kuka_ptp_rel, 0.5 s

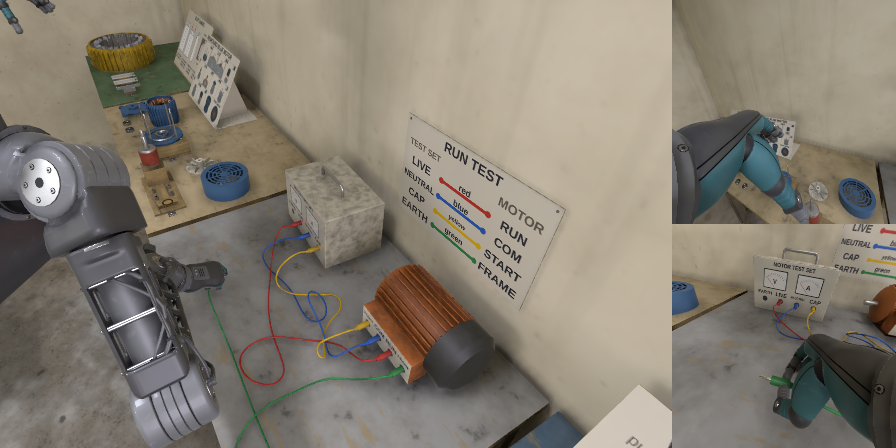R joints -34 33 -32 127 -38 -66 113, 300 -196 25, 32 27 -91, 65 -76 1, 2, tips 18 34 106, 19 57 108, 6 45 63, -10 43 56. L joints 53 46 -5 104 67 -90 33, 573 317 560, 20 -47 -86, -98 -2 -22, 96, tips 15 12 123, 21 -106 124, 4 -106 125, -13 -107 122. Torso joints 449. Base. Camera -310 -702 840, 73 20 -65, 26 -96 0

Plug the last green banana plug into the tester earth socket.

R: PTP_REL {A1 8.96, A2 -13.10, A3 1.87, A4 -0.86, A5 -1.94, A6 -17.49, A7 -0.68}
R: GRIP(0.0)
L: PTP_REL {A1 -0.07, A2 0.00, A3 0.02, A4 0.08, A5 0.00, A6 0.01, A7 0.06}
